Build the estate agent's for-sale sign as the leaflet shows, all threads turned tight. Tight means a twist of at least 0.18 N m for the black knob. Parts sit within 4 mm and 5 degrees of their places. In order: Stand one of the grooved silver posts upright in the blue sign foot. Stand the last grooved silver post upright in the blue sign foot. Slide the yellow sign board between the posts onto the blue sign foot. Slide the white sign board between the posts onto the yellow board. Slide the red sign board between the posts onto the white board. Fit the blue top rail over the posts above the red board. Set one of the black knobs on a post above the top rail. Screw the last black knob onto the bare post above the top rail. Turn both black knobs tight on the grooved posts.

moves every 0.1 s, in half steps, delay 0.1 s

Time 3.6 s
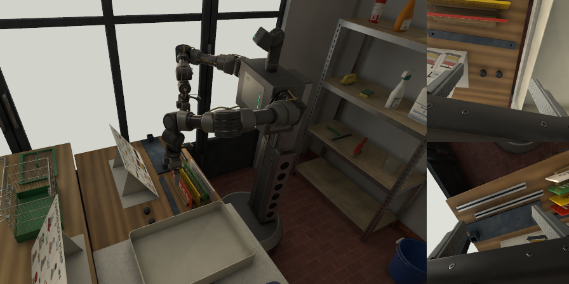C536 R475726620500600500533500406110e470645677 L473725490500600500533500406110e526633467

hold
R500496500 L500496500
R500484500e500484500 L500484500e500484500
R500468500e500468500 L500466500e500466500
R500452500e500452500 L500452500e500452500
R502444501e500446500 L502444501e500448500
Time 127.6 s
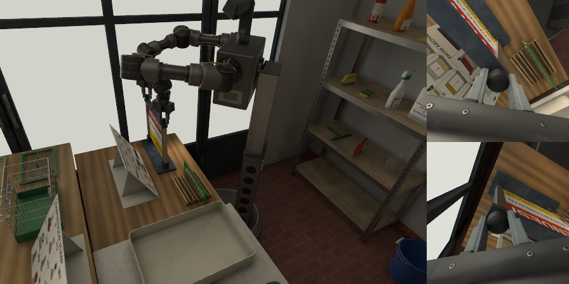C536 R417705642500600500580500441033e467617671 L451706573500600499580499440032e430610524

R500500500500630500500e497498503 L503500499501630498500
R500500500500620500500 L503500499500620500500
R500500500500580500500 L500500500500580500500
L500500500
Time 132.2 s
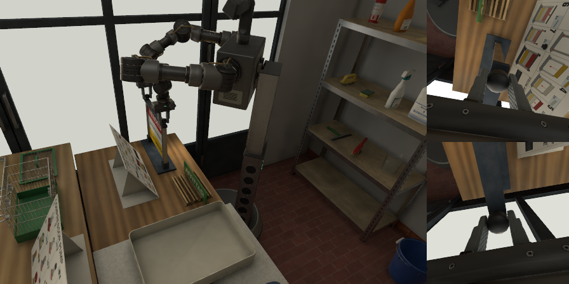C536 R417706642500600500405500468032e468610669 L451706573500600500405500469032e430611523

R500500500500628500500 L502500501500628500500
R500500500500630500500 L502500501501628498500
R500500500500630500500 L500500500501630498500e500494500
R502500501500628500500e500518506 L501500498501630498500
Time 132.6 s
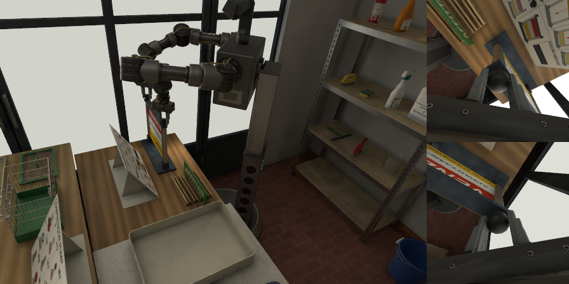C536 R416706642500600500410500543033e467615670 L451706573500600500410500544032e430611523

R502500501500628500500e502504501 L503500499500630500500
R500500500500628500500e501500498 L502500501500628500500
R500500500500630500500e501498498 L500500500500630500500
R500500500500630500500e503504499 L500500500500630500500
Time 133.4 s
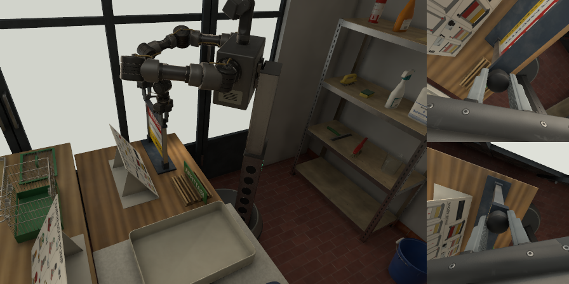C536 R417706642500600500569500572033e467617671 L452706573500600500570500572032e430610524

R500500500498628499500e502498501 L500500500500628500500
R500500500500628500500e500500500 L500500500500628500500
R500500500500630500500e499498502 L500500500500630500500
R500500500500630500500e497502503 L500500500500628500500
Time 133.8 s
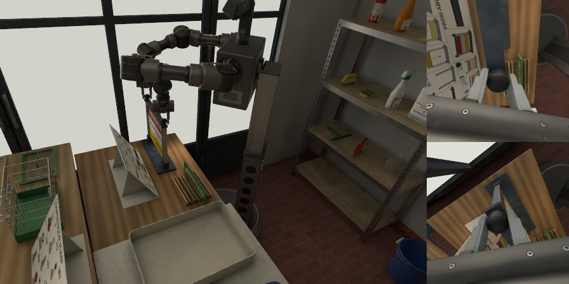C536 R417706642500600500600500503033e467617671 L452706573500600500600500502032e430610524

R500500500500630500500e500502500 L500500500500630500500
R500500500500632500500e500504500 L500500500500630500500
R500500500500632500500e501500498 L500500500501630498500
R500500500500632500500e497502501 L500500500501628498500
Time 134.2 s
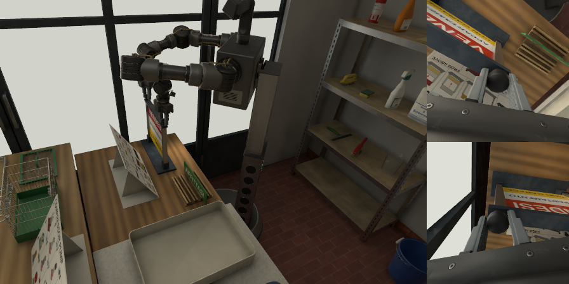C536 R417706642500600500566500425034e467617671 L451706573500600500564500423032e430610524

R500500500498606499500 L502500501500602500500
R502500501498558499500e501502504 L502500501500556500500
hold
R502500501500506500500
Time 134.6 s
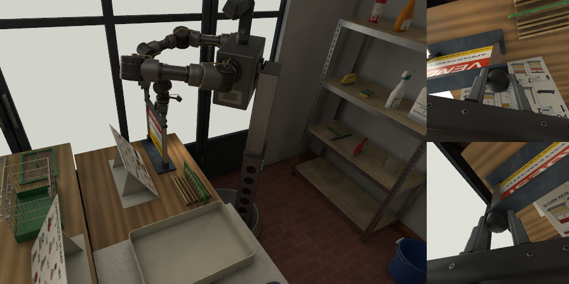C536 R416706642500600499504499400033e467617671 L451706573500600500501500400032e430610524

hold
hold
L500500500500500500511
hold
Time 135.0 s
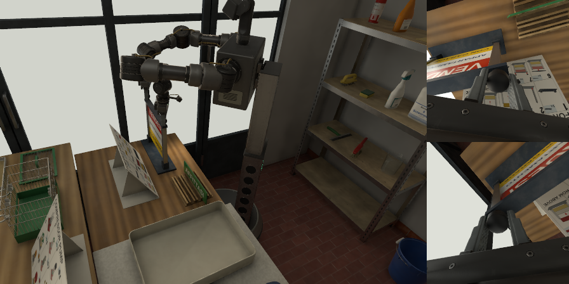C536 R416706642500600499503499400032e467617671 L451706573500600500501500400032e430610524

hold
hold
L502498501500492500500
L502498501500450500500
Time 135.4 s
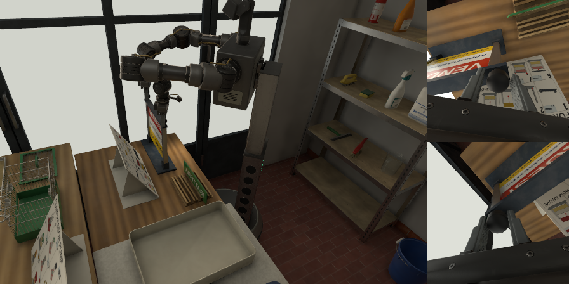C536 R416706642500600499503499400032e467617671 L451706573500600500501500400043e430610524

L502500501500404500500
L500500500498376499500
L500500500497370501500e497496501
L500498500499372502500
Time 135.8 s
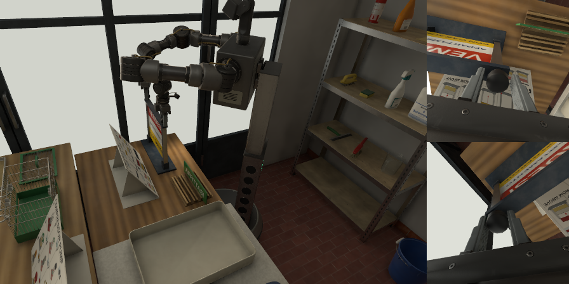C536 R416706642500600499503499400032e467617671 L451706573501600500552499415043e430611523

L502500501499372502500
L502500501500372500500e501502498
L502500501500372500500
L500498500499370502500
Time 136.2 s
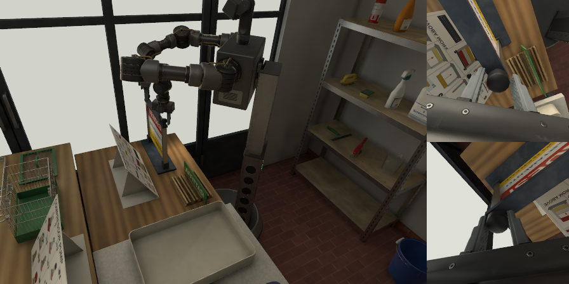C536 R417706642500600499502499400032e467617671 L452706573501600499599499486043e430611524

L500500500499370502500e501496504
L499500502499370502500
L501500503500372500500
L502498501500372500500
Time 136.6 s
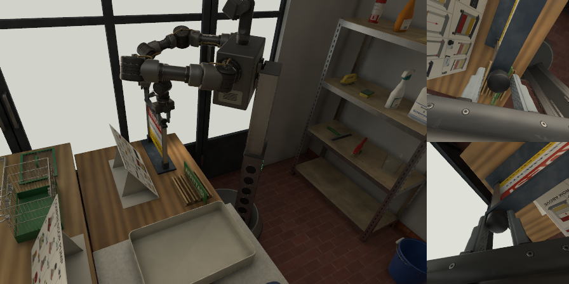C536 R416706642500600499502499400032e467617671 L451706573500600500573500568043e430611524

L501500498500372500500e501498498
L500500500500370500500
L502500501498370499500
L502500501498370499500
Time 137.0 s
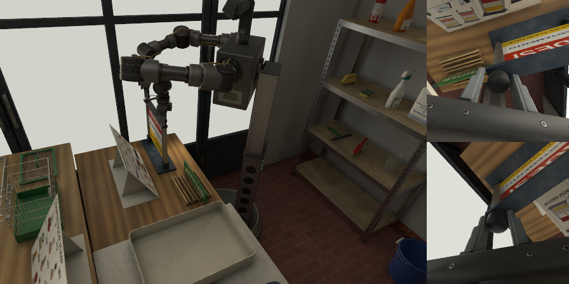C536 R416706642500600499502499400032e467617671 L451706573501600500482500598043e430611523

L500498500497370501500e500498506
L500500500499372502500
L502500501499372502500
L502500501500372500500e501498503
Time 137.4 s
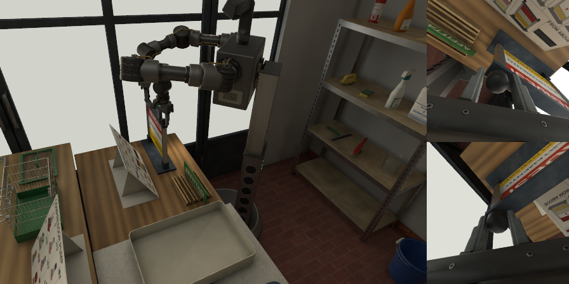C536 R416706642500600499502499400032e467617671 L451706573500600499418501557043e430611524

L500498500500372500500
L500498500500370500500
L500500500500380500483
L502500501500420500500
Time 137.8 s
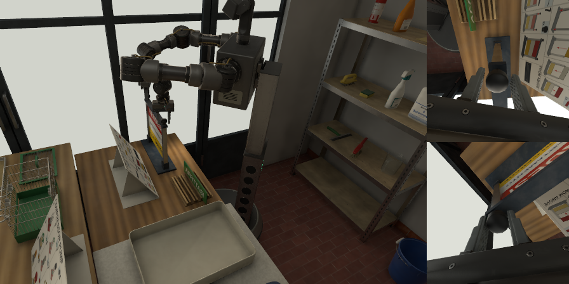C536 R417706642500600499502499400032e467617671 L451706573500600500404500472043e430611523

L502500501500466500500
hold
L500500500
hold
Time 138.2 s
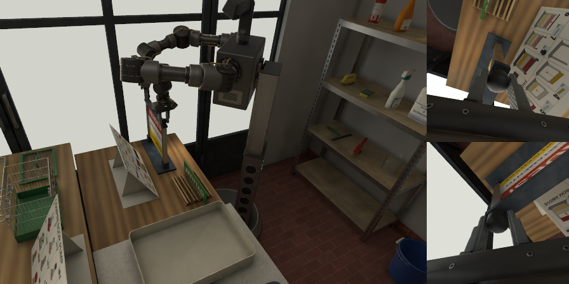C536 R416706642500600499502499400032e467617671 L451706573500600500420500441032e430612523

L500500500498508499493
L500500500500548500504e501492504
L500500500500596500500
L500500500500622500500
L500500500500628500500
